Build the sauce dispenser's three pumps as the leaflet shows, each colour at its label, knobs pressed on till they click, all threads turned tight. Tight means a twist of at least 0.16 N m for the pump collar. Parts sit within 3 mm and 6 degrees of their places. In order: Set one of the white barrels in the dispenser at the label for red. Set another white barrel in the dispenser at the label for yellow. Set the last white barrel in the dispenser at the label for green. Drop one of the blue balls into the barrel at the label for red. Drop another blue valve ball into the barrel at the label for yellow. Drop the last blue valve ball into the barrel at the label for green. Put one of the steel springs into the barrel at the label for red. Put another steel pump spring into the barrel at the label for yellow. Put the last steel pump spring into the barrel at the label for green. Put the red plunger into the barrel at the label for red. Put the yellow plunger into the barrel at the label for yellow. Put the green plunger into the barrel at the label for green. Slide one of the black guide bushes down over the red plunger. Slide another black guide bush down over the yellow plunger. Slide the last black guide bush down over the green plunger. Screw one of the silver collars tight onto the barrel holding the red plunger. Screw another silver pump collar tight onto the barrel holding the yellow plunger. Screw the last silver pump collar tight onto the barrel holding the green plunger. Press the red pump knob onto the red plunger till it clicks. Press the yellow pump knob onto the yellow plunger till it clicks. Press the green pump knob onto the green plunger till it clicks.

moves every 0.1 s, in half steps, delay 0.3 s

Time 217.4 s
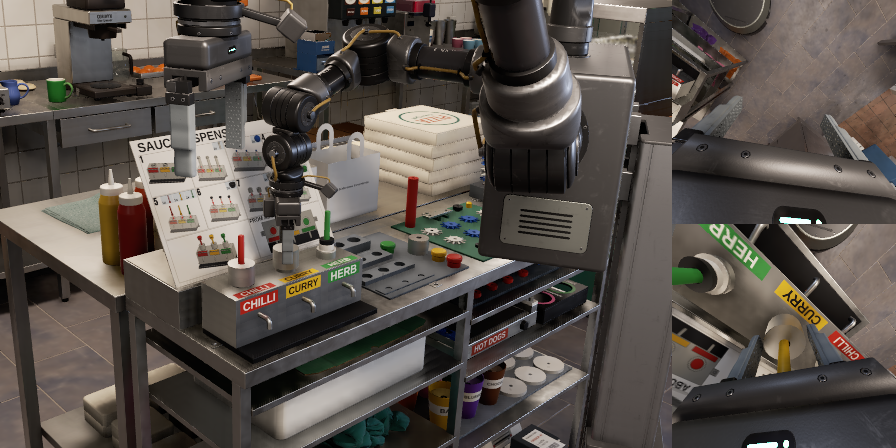C520 R481654624500600500521500402062e519558663 L471559459500600500470500404110e533488444

R500498502500376500500
R500500500500378500500
R500500500500376500500e495472480
R502500500500378500500e497480487
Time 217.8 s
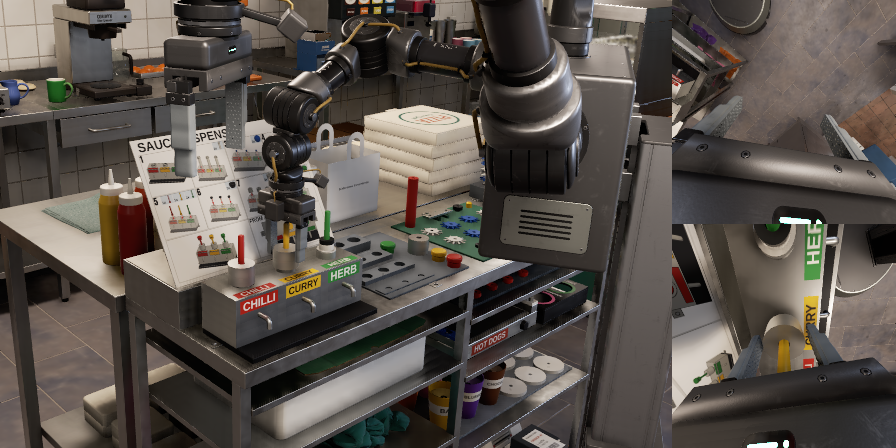C520 R481654624500600500585499448062e519553661 L471559459500600500471500404110e533488444

R500498502500376502500
R502500500500378502500e502502507
R500500500500378500500
R500500500500378500500e501506504
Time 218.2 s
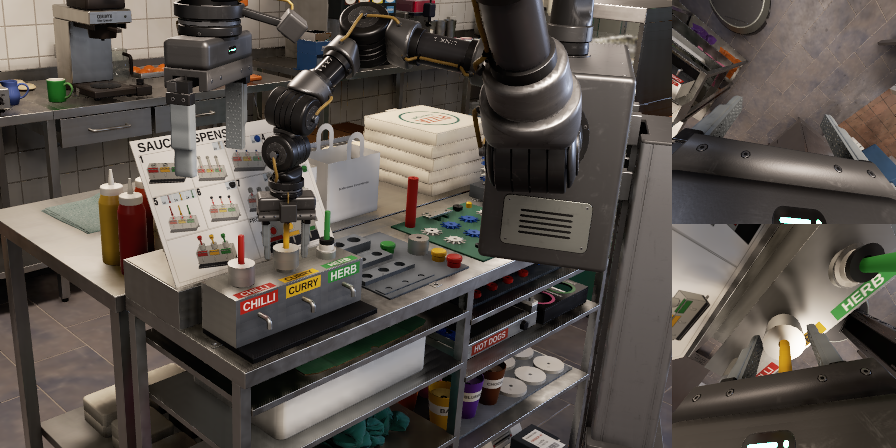C520 R481654624501600500596499528062e518548658 L471559459500600500470500404110e533488444

R498500500500378500500
R500500500500378500500e502504507
R500498500500376500500
R502500500500376502500e502504507
